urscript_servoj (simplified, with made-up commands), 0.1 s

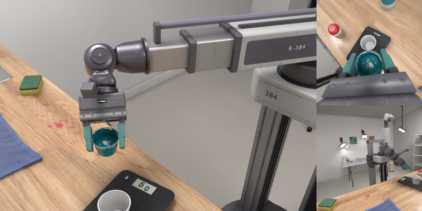R joints 29 84 74 46 -85 95, 615 -164 168, 42 59 -69, 81 -58 0, 56. Torso joints 714. Camera 888 278 621, -57 -59 -57, -72 69 0
servoj([0.5078, 0.084, 0.074, 0.8034, -1.4894, 1.6510])
rq_move(104)
set_torso([0.714])

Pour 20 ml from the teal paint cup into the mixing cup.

servoj([0.4175, 0.090, 0.080, 0.6689, -1.4801, 1.6819])
rq_move(108)
